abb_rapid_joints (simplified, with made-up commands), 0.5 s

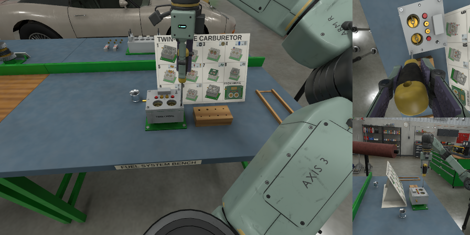R joints 45 123 -66 91 126 -109 147, 650 90 1119, 0 0 -100, 100 5 0, 30. Torso joints 601. Base. Head 13 45. Camera 236 18 1334, 69 15 -70, 22 -98 0
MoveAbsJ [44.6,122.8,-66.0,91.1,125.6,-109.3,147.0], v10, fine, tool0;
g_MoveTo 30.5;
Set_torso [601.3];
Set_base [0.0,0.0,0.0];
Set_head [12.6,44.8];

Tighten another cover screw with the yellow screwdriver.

MoveAbsJ [45.3,123.9,-67.0,91.3,126.8,-108.2,154.1], v10, fine, tool0;
g_MoveTo 22.4;
Set_base [-0.1,0.0,0.0];
